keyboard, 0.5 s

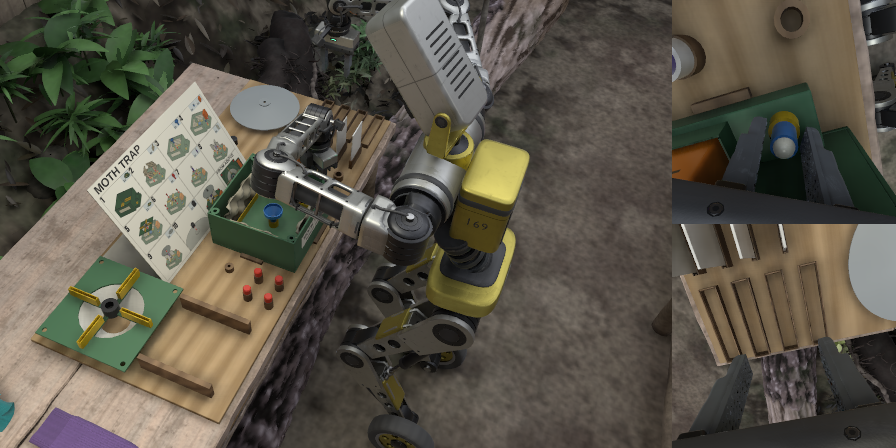R 34 1072 1476, 0 100 0, -92 0 39, 55. L -11 1217 1192, 0 100 1, 60 0 -80, 30. Base. Camera 1289, 2 76 65, 100 -3 0

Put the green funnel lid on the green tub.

L> a1 r51 s1
